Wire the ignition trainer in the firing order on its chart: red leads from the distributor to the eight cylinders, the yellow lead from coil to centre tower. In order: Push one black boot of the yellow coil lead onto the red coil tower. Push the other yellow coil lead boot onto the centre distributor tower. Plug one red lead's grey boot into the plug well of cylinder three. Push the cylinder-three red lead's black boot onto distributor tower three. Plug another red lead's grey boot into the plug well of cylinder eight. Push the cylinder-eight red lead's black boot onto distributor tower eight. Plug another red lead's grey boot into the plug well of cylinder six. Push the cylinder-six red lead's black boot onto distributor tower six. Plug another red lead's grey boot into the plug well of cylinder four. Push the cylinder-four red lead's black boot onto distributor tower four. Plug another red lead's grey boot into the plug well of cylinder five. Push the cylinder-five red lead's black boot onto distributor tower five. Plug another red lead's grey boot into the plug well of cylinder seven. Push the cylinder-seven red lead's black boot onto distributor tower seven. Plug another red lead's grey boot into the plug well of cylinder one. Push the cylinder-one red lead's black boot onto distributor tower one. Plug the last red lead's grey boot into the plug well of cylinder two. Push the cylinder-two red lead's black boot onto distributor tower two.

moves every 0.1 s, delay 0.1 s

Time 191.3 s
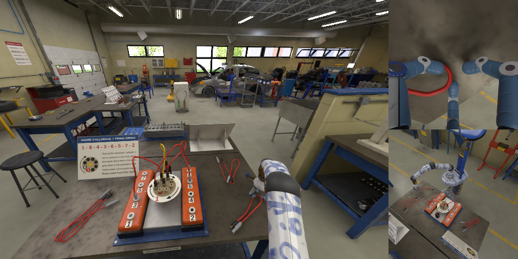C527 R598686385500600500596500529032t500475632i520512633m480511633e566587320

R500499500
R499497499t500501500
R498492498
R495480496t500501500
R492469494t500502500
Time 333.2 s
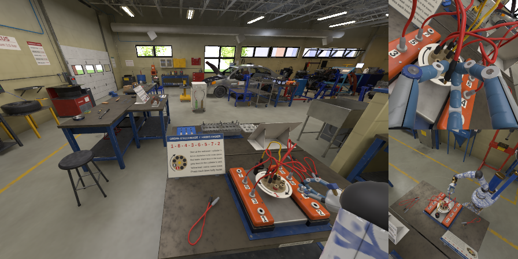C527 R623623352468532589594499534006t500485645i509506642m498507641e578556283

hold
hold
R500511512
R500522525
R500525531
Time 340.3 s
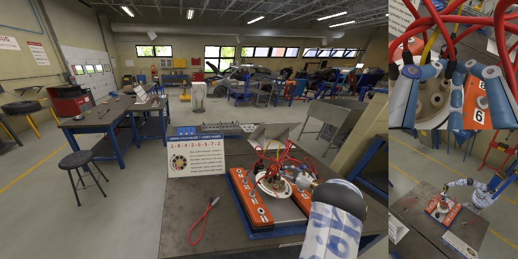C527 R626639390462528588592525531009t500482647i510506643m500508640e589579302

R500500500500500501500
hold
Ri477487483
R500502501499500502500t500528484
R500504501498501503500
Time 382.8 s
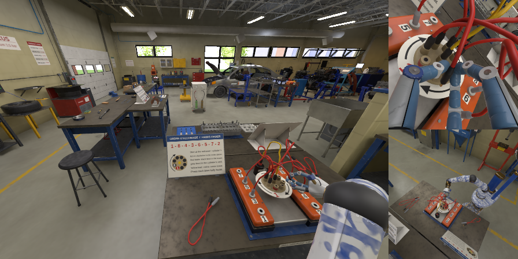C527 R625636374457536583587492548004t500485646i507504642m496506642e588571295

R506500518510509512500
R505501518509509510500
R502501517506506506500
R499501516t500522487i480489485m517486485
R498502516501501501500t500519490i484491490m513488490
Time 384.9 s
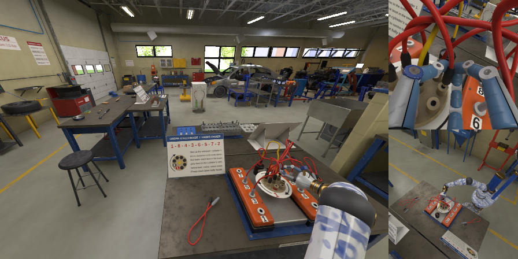C527 R626638391459522589591522536006t500484647i507504643m498509642e592581301

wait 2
R500501500
R500503500
R499503500
R499503501
hold
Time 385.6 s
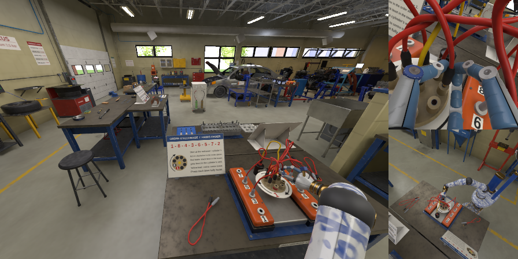C527 R625639391459522589591522536006t500484647i507504643m498509642e593582301

R500502501
R500502501
hold
hold
hold
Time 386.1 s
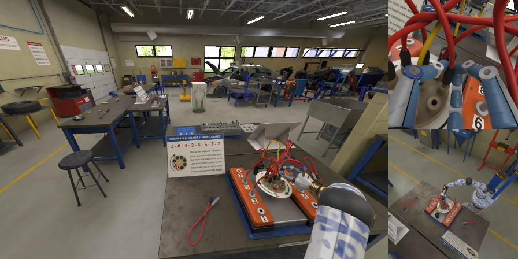C527 R625640391459522589591522536006t500484647i507504643m498509642e593582301

R500501501
R500502501
R500502501
R500502501
R500502501
hold
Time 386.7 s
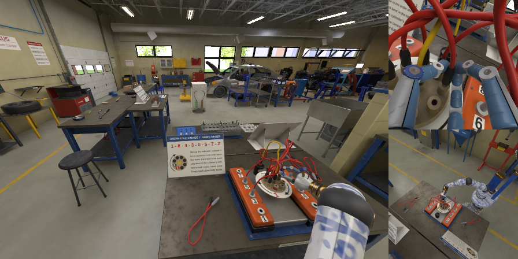C527 R625641392459522589591522536006t500484647i508504643m498509642e593583301

hold
R500503501
R500505501
R501506500
R501506500
hold
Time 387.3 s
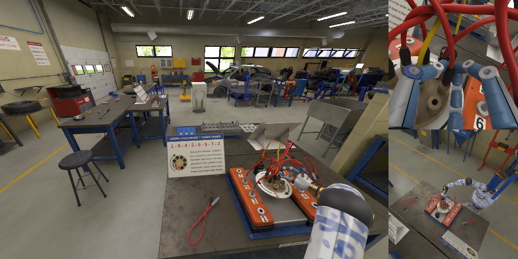C527 R625642392459522589591522536006t500484647i508503643m498509642e593583301

hold
R501503501
hold
R501504501
R501507501
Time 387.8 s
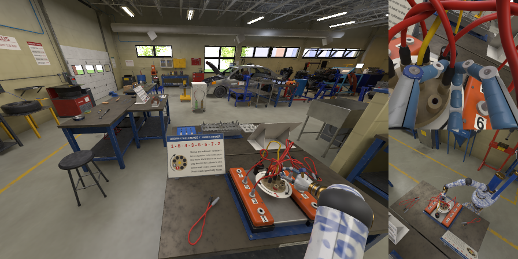C527 R625642392459522589591522536006t500484647i508503643m498509642e594584302

R502510501e500506504
R502512501e500508506
R502513501t500526485i477489483m516483485e501507503
hold
hold
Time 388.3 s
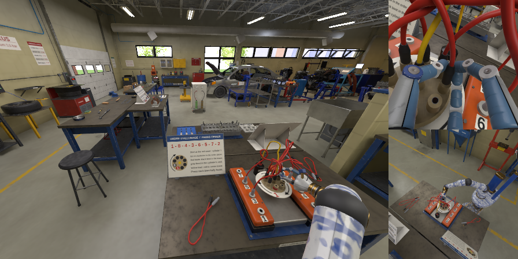C527 R626643392459521589590522537007t500483647i510502643m500507641e594585303

hold
R503506501500499494500
R504503501502498490500
R504504502503499492500
R505507502502500495500
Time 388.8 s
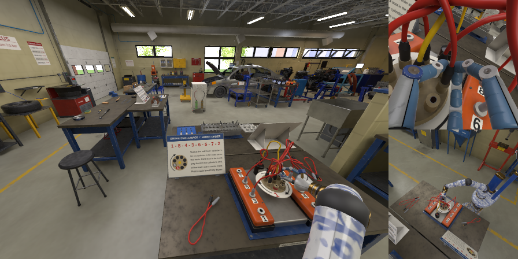C527 R626642392459521589591514539006t500483647i509502643m499507641e594585303

R505511501500500497500
R505514501
hold
Rt500526485i477490484m515485486
hold
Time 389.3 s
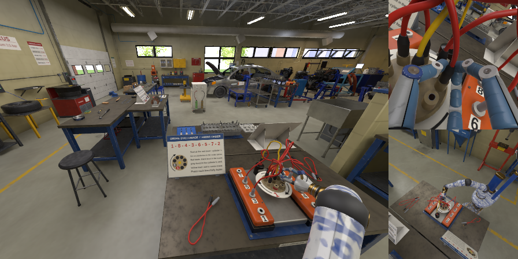C527 R626644392459521589591512540006t500482647i509502643m500507641e595586303

hold
R503507501t500514494i488495493m508492494
R503506501t500501500i499500500m501500500
R503505501t500499500i501500500m499500500
R502502501t500499499i500501500m498501500
R501497500t500499499i501502500m498501500
R500496499t500499499i501503500m498501500
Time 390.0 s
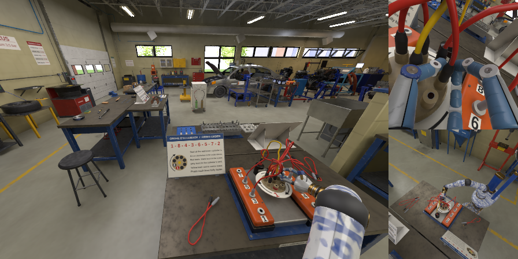C527 R626645392459522589591512539011t500478648i511502644m498508642e594586302

R500496499t500496499i506506501m489504502
R500496498501499499500t500496499i507507502m486504503
R501496496502499496500t500497499i507506502m486503504
R503495491504499493500t500501500i505505502m491501503
R504495483504500493500t500502500m495501502
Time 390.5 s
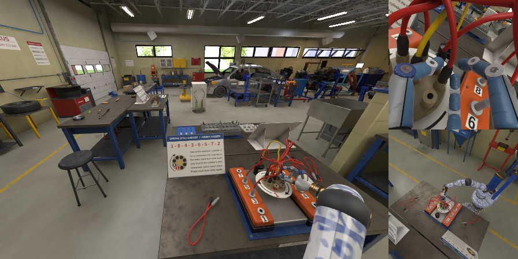C527 R627643391459522589591507540028t500474647i518509645m484511645e593584301

R504494477503502495500m497500501
R503495471501505498500
R501495466500508499500
R499493460500510500500e487471484
R496491455500512500500
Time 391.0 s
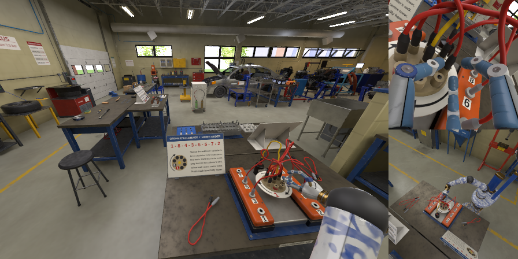C527 R628640378467521592594500533030t500476647i520511646m480511647e592575296

R495490454500513500500
R495490456500512500500
R497494471500507500500
R499498489
hold
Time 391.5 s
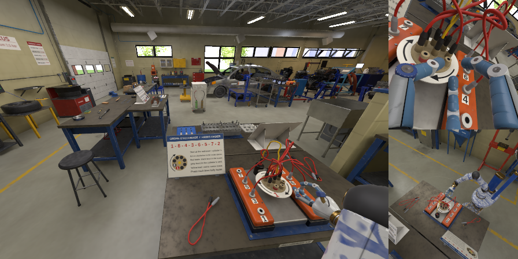C527 R627636357487520597599499513031t500476647i520511646m480511647e584561286

hold
R498472500502498496500t500498500i503502500m497502500
R496445501505497490500t500497500m496502500
R492432501505495486500i503502500m497502500
R489432502504493485500
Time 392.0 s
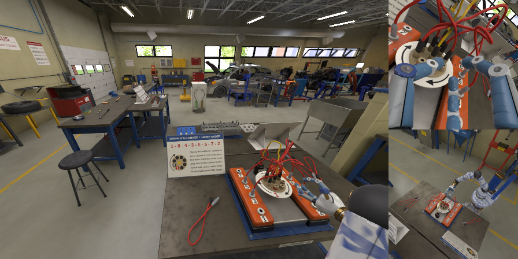C527 R626622357486518597598490516036t500474647i522513646m478513647e577553279

R484433504503491483500
R479434504501489481500
R472438505499488478500
R466443506497487476500
R456452508494486474500
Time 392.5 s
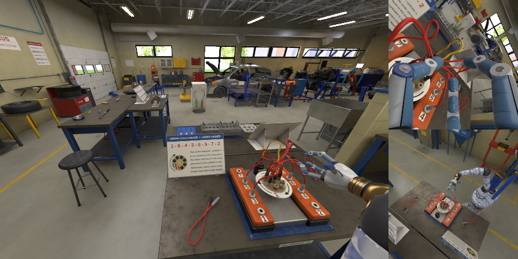C527 R614588359476523594584457532038t500473647i523514646m477513647e560543265

R448462510491484473500
R443480511489483473500
R440496512487483473500
R440513512486483475500
R441525511485484477500
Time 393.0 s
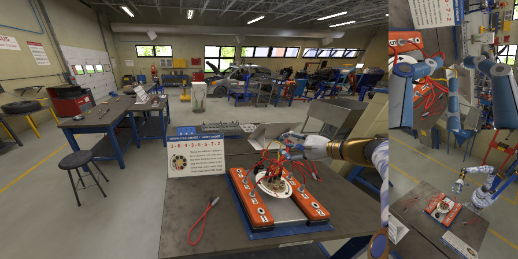C527 R586577364469554579542434562038t500473647i523514646m477514647e549540256

R445537511485484480500
R450543510486484481500
R454549509486484482500
R457552508486484483500
R460554508487484485500
